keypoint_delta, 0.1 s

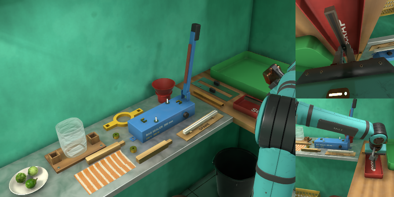R 446 758 1103, -34 86 38, -74 0 -67, 13. Camera 1656, -4 53 84, 100 7 0

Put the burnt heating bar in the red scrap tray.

R500512500497501496504501503
